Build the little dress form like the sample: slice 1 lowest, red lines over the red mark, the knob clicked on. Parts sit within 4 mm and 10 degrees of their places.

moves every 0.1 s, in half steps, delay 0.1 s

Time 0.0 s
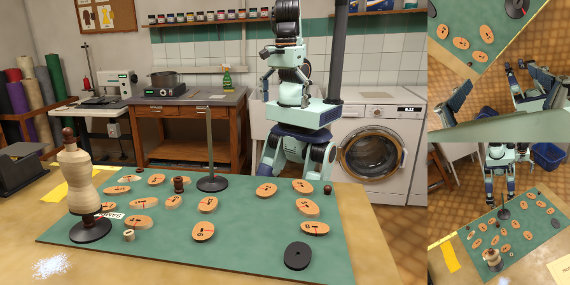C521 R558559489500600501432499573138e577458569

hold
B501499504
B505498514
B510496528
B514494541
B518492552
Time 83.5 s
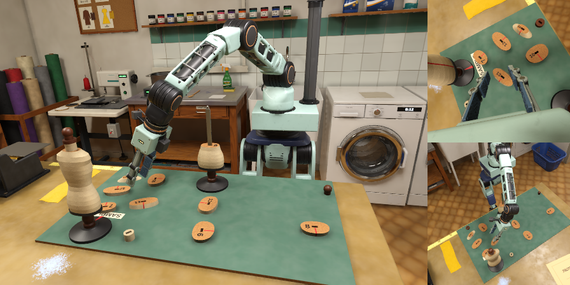C521 R440599453457588519539499592051e524503500

R419534487500438500500
R419540487497448500500
R420546489497458500500
R438540491499474501500
R462526494499488501500
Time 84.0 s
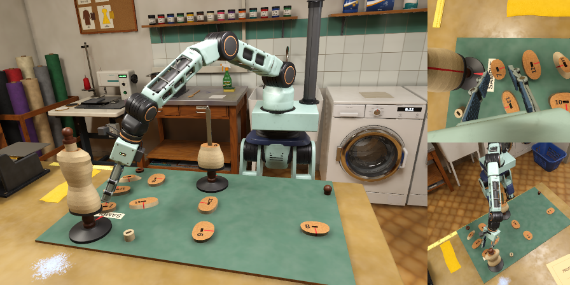C521 R416611450454589497492499600051e507514508

R483512496
hold
hold
hold
hold
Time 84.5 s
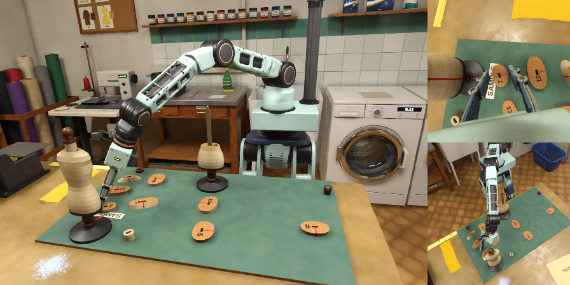C521 R414613449454589495490500599051e505517509

R500512500
R501524499500502500500
R501530499
R500526500
R499514501
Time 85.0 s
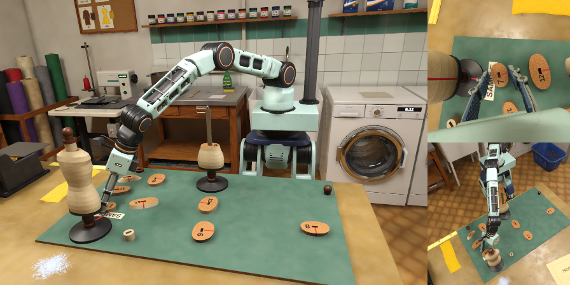C521 R415618449454589496491500600051e505520508

hold
R500500500
R500500500500500500484
hold
hold
hold
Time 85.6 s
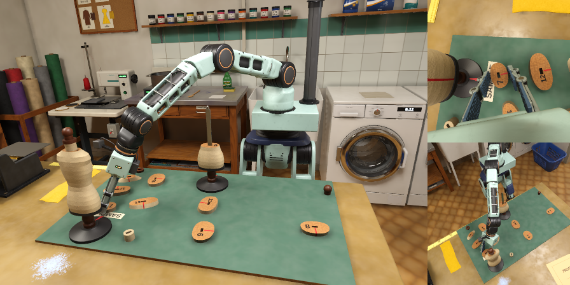C521 R414619449454589496491500600044e505521507

hold
hold
R500500500500500500490
hold
hold
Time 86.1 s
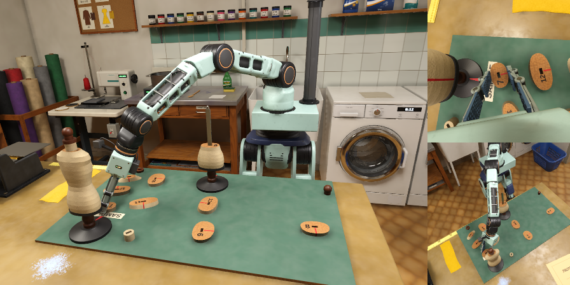C521 R414619449454589496491500600043e505521507

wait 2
R500482500
R504460502
R522434510
R543418521500502500500e529408523
R561408529500508500500e543396526
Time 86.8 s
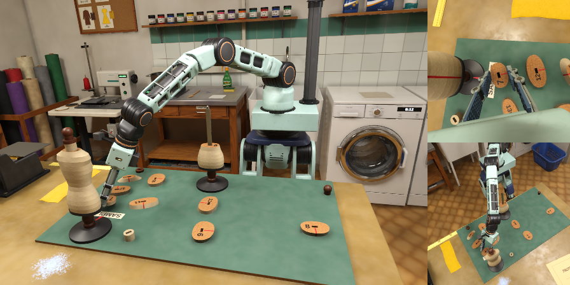C521 R416611450454589495490500600042e507513509

R572414535501512499500
R578420535501514499500
R580422538501516499500
R582422540503518497500
R580424541503518497500
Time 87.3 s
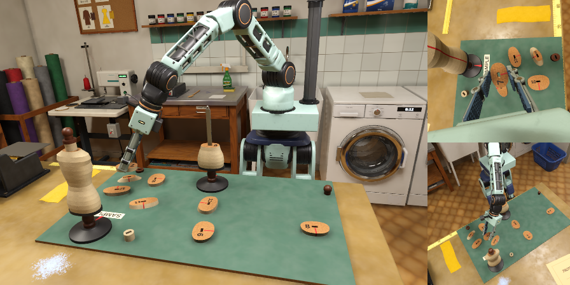C521 R436587459452588499500501600042e523486516

R582426540501518499500
R581424542501518499500
R580424541501516499500
R580422541501516499500
R582422540503516497500
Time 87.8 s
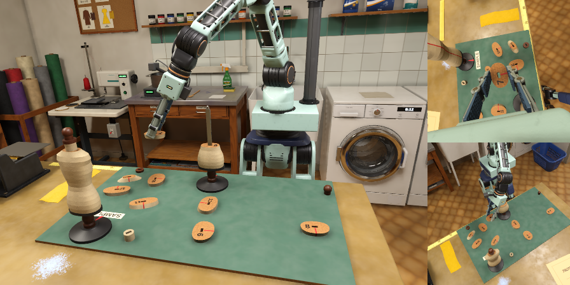C521 R458566470453588507515500599042e542469528

R583424538503516497500
R589430533
R595440528501506499500
R597460518
R590482505
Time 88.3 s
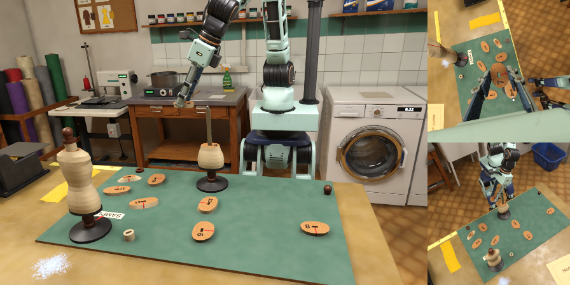C521 R481546480454588512525500597042e557459544

R568498495
R541506492
R519506494
hold
R501500499
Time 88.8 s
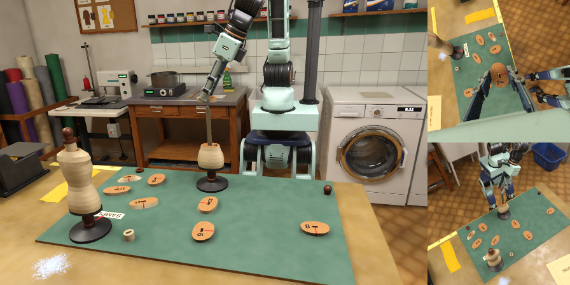C521 R497544480454588513526499596042e562457549

hold
R500502500
R499512499
R497522500
R499524501
R500524500
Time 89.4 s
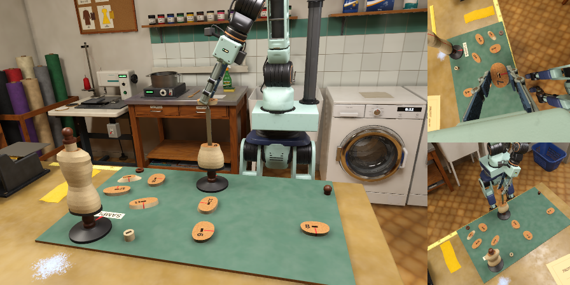C521 R497547480454588513526499596042e562457548

R501516499
R501508499
R503504500
hold
R500502500
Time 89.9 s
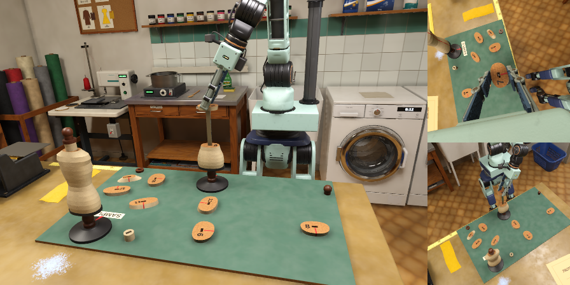C521 R497551480454588513526499596042e561458547

hold
R500502500
hold
hold
R500518500
R500538500
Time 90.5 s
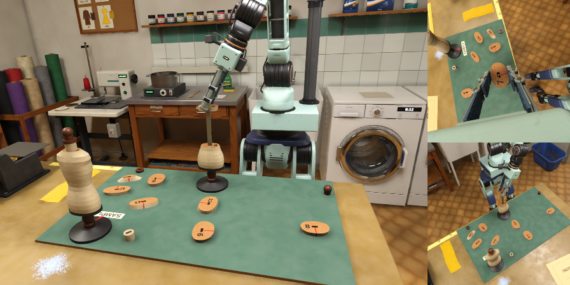C521 R497551480454588513526499596042e561458547

R500568500
R500592500
R500600500
R500590500e476514462
R501566501
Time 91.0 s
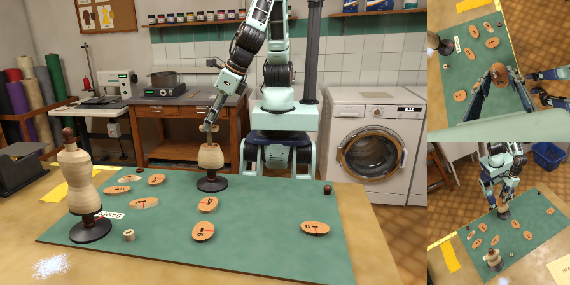C521 R497571480454588514526499596042e558460538

R500538500
R500518500
R500510500500500500518
hold
hold
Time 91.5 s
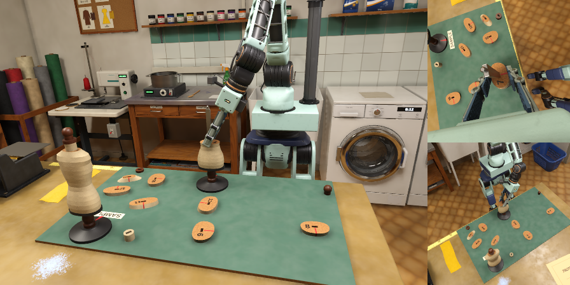C521 R497581481455588513526499596045e555463533

hold
hold
hold
R517488495
R540480488
R568480468
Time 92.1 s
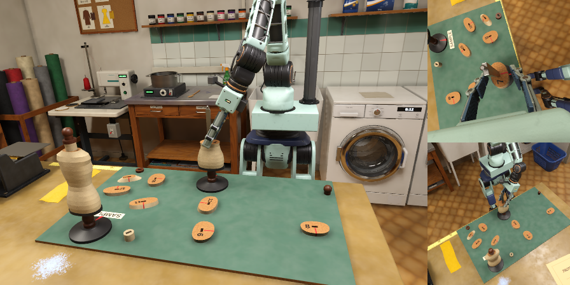C521 R498581480455588513526499596061e556462534

R588488445
R590512427501498499500
R582536415501496499500
R570550410500496500500
R567554404497496500503
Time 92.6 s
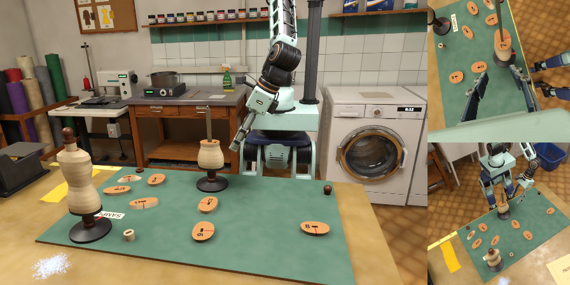C521 R522583462454588513525499597061e561468520

R566552406499496499500
R566550403499494499504
R567548404497494500500
R571546406497494500500e522572429
R573546407499494501500
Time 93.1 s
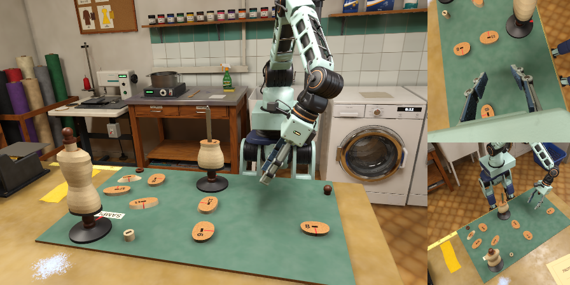C521 R539595438454588511521499598065e566482501

R574548409497494500500
R576550418497494500500
R570546434
R552538456
R531528478
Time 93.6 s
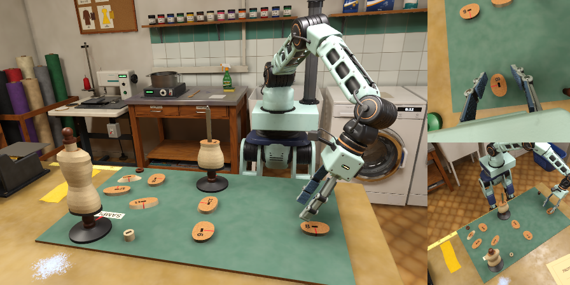C521 R559609415453588509518499598065e576506485

R515514492
hold
hold
hold
R499512499
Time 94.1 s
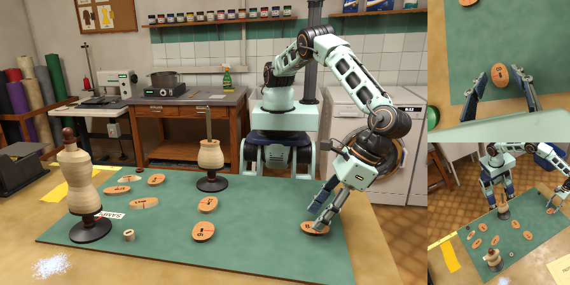C521 R564612413453588508517500599065e579511483

R499524499500502500500
R500528500
R500524500
R499514501
hold
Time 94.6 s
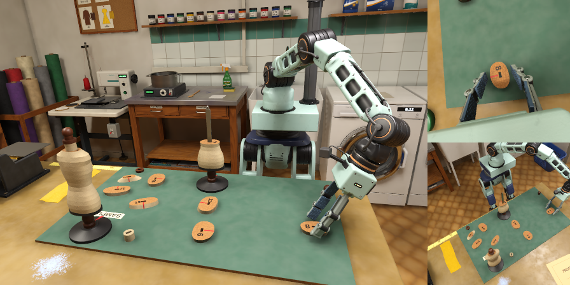C521 R564618412454588509518500598065e579514482

R500500500
R500500500500500500475
hold
hold
hold
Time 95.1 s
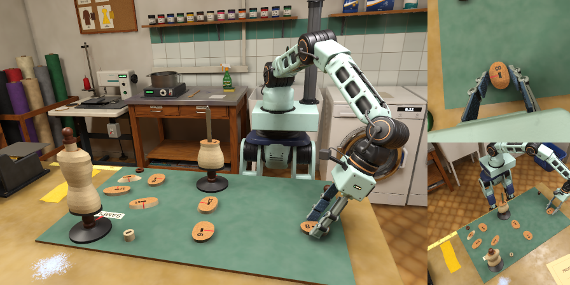C521 R563618413454588509518500598049e579514482

hold
hold
hold
R500500500500500500490
hold
hold
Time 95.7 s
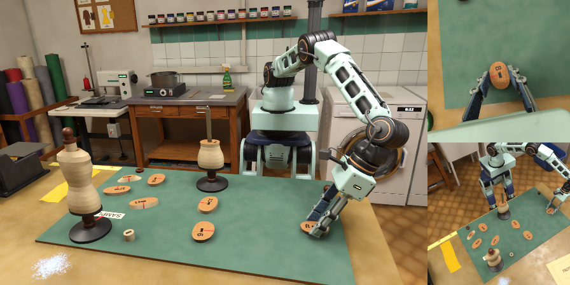C521 R563618413454588509518500598047e579514482

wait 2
R500480500
R499454501500498500500
R490418509500490500500e482434527
R479396519500480500500
R475384526501464499500
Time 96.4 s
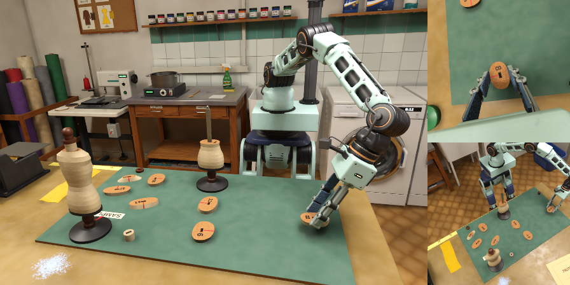C521 R563609413453588507514500599047e578507485

R475388526501450499500
R475396523501442501500
R475406523501438501500
R476412524501438501500
R475412526500438500500
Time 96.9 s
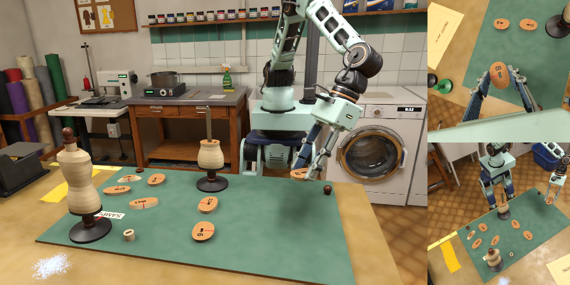C521 R555577420456588482461500592047e568473512

R475410526501438499500
R475414526501438499500
R474414528501438501500
R473414530501438501500
R474420531501440499500
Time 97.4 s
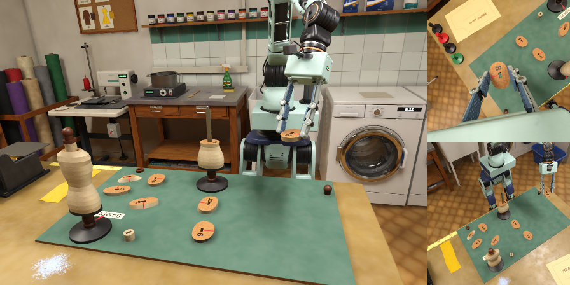C521 R549555427472588462419500559047e562461535

R472426531501442499500
R471428534501442501500
R471430537501440501500
R467434544500440500500
R462438550500438500500
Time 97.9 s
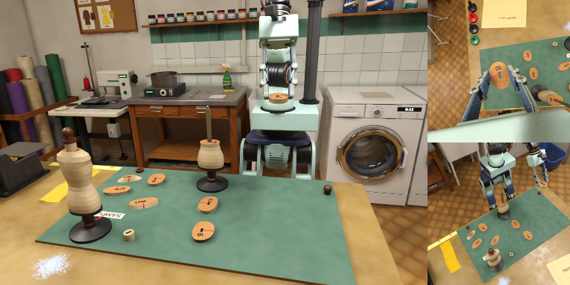C521 R541534437496588453400500507047e564456554

R456450561500436500500
R453470570501436499500
R450494572503436500500
R447516575503434500500
R447536572503434500500
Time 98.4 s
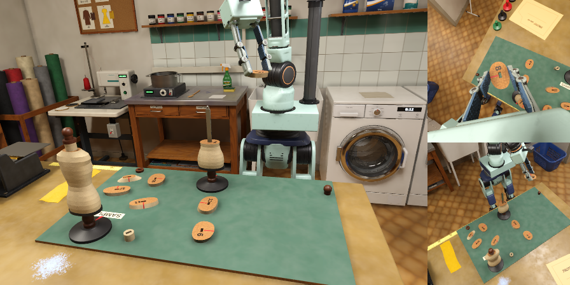C521 R529523454524588459413500451047e561456556

R446548568503436500500e429516478
R442558564503438500500
R430564563501438501500
R423562558501450501500
R417554551501464501500
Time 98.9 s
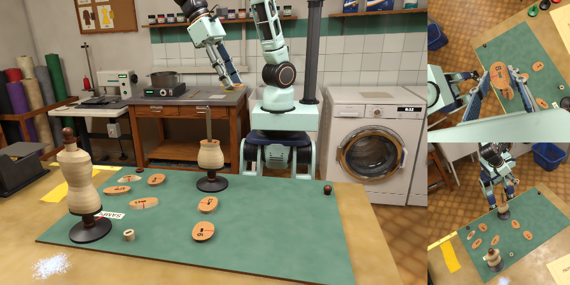C521 R511537474544588482461501408047e538463549

R427538539501478501500
R445522523501490501500
R471508510
hold
R500500500
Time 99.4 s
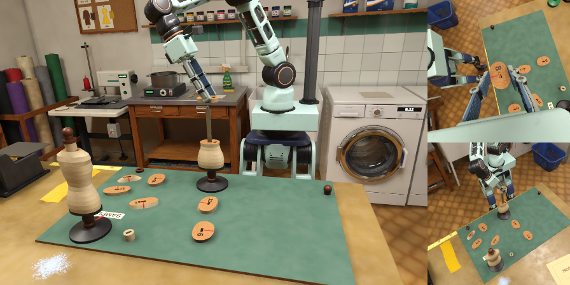C521 R496544481546588489474501403047e528467547

hold
hold
R500506500
R500518500
R497526500
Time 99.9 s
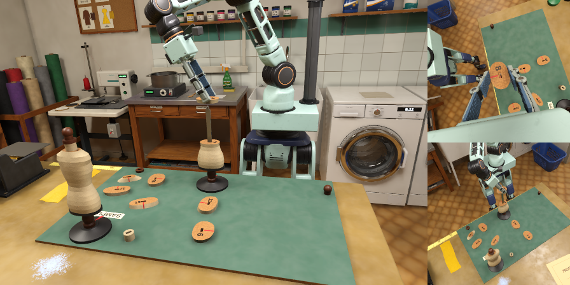C521 R496546481546588489474501403047e528467547

R497526500
R500520500
R503510500
R503504500
R501502499
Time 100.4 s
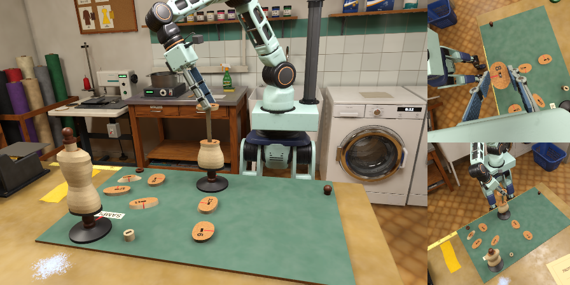C521 R496551481546588489474501403047e527468546

R501502499
R500504500
hold
hold
R500502500
R500514500
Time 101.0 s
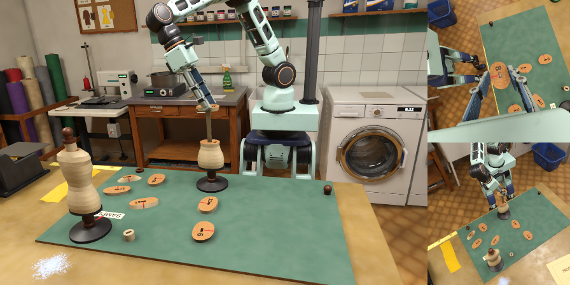C521 R496551481546588489474501403047e527468546

R500532500
R500560500
R500584500
R500590500
R500580500
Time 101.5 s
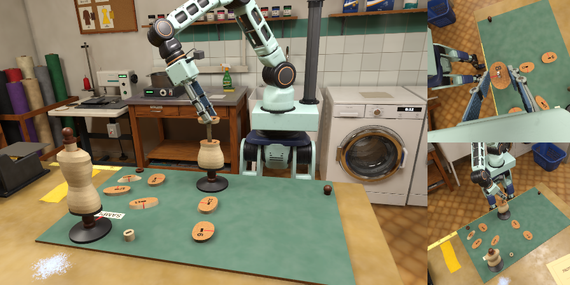C521 R496564481546588489474501403047e524470545

R500558500
R500536500
R500518500
R500508500500500500518
hold
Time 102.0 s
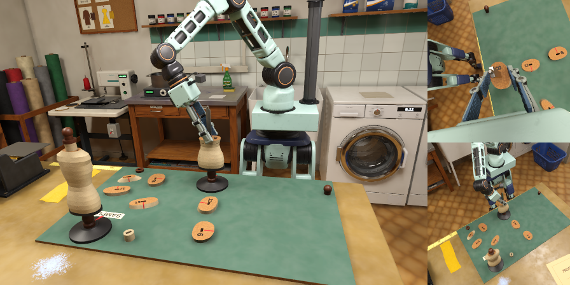C521 R496578481546588489474501403047e519474543

hold
hold
hold
hold
R486490505
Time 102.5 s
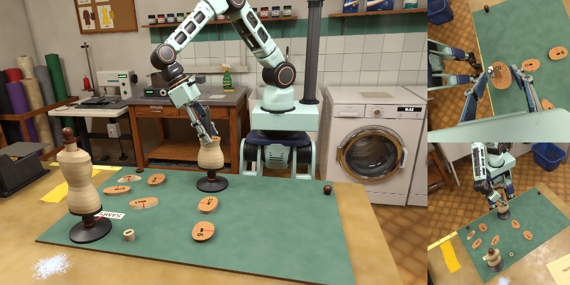C521 R496578481546588489474501403065e519474543

R467476508500502500500
R439462504500508500500
R417456491500516500500
R414470462500532500500
R430492431500546500500
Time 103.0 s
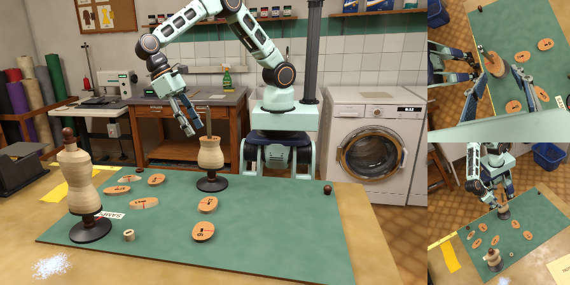C521 R481570480545588485465501406066e515477543

R451514407500556500500
R473530395499558501503
R491540392499560501500
R507548394499562501503
R521552398499562501500
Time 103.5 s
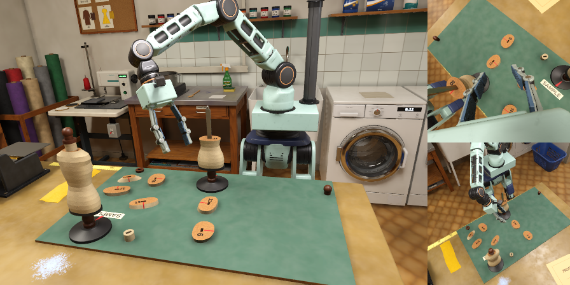C521 R472577454531588465423502437070e511484535

R532552404500560503500
R540556407500562503500
R544560412499562501500
R548568416499560501500
R549574423500556503503
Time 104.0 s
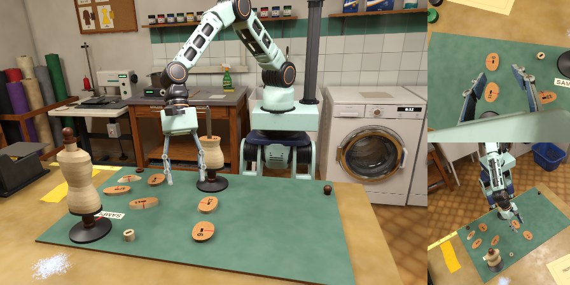C521 R482592429507589454401502488071e521483522

R546580434500544500503
R537580448500530500500
R520562471499516501500
R511540488
R504518496
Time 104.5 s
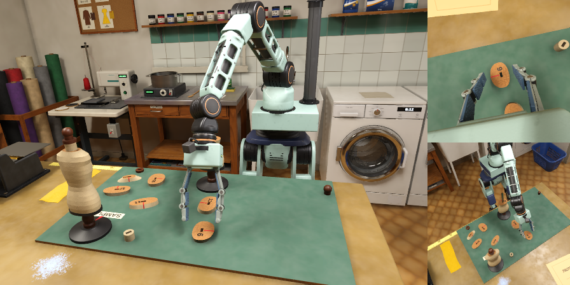C521 R491611415492589454402501518074e531491505

R501506499
hold
R500500500
R500502500
R500514500
R500524500
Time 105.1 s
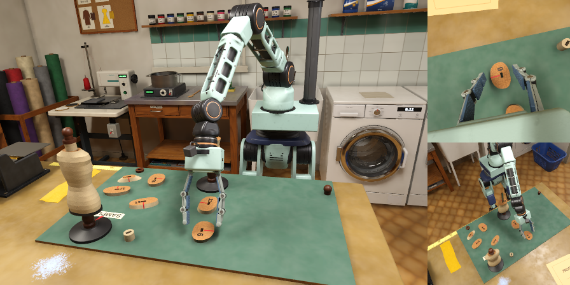C521 R491613415492589454402501518074e530493504

R500528500
R500524500
R500514500
hold
hold
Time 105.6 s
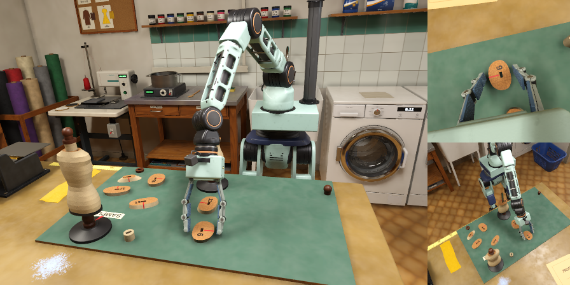C521 R491619415492589454402501518074e528496503

R500500500500500500474
hold
hold
hold
hold
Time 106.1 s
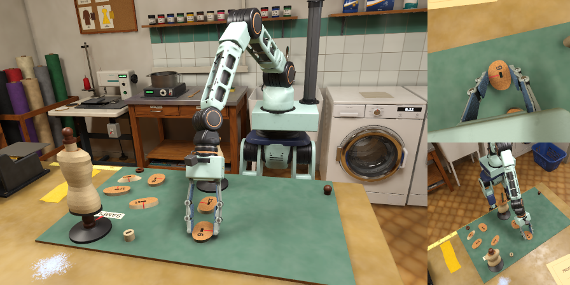C521 R491619415492588454402501518055e528496503

hold
hold
R500500500500500500490
hold
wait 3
R500480500
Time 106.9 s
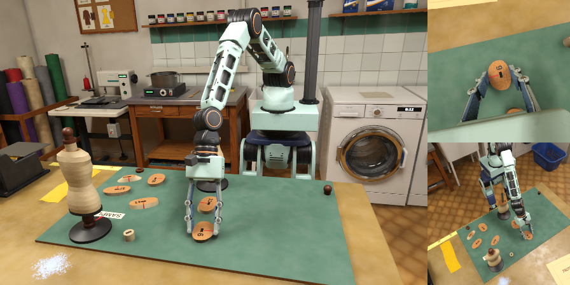C521 R491619415492588454402501518055e528496503

R501456501
R505424512501492499500
R512400522503482500500
R517388536500466500500e510436561
R522386545500452500500e495442572
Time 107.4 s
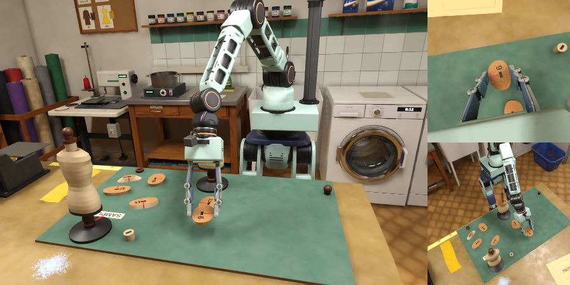C521 R492603417495589454401501512055e532487509

R526390552501442499500e488452573
R525394558501438499500e491460568
R528398564500438497500e495468561
R529400571500438497500
R527406578501438499500
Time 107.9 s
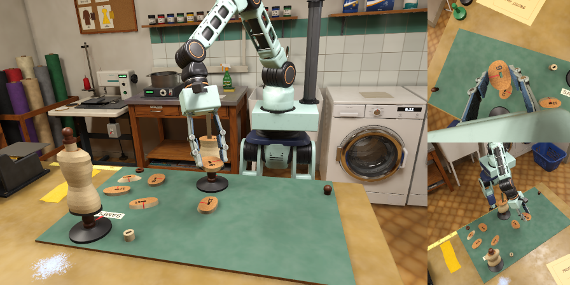C521 R500571434521589458410500456055e531472530

R527412584501438499500
R525422593500436497500
R519432599500438497500
R510442607501440499500
R500452610501444499500
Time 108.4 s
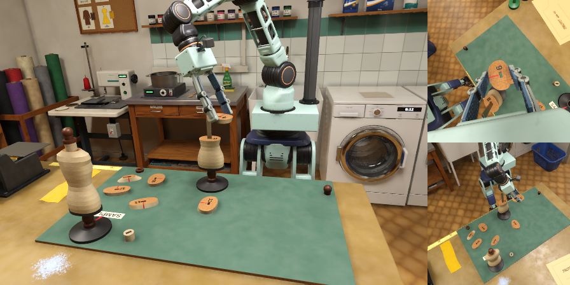C521 R505551456539588474444500417055e533467540

R478472604501458499500
R457490587501474499500
R455504557503486497500
R463510528
R478508509
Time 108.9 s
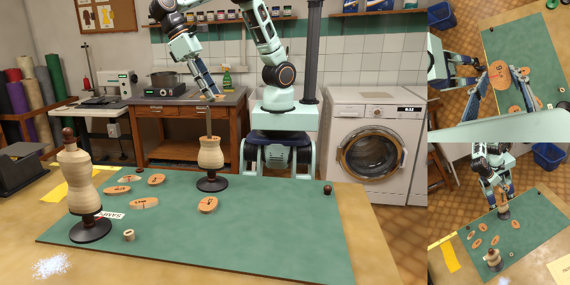C521 R499544480546588488474501403055e531466546

hold
hold
hold
R500510500
R500522500
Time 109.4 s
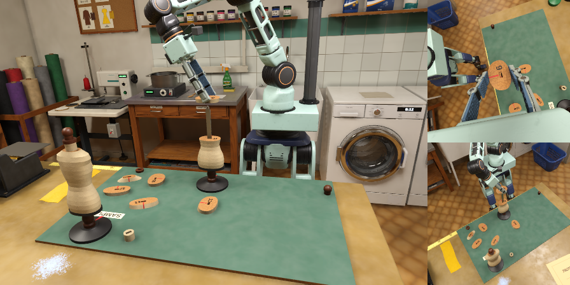C521 R496545481546588489474502403055e529467546

R497526500
R497524500
R500516500
R501508499
R503504500
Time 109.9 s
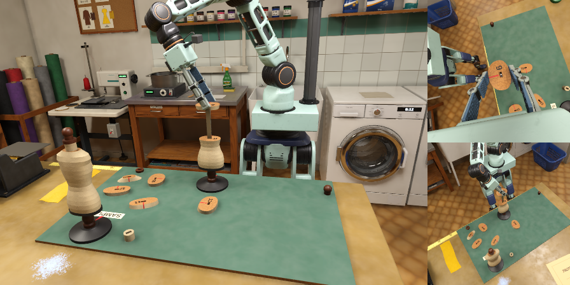C521 R496550482547588489474502403055e528468545

R503502500
R500502500
hold
R500502500
hold
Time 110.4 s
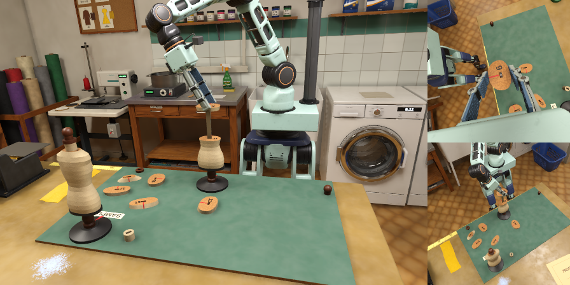C521 R496551481546588489474502403055e528468545

hold
hold
R500512500
R500530500
R500556500
R500576500
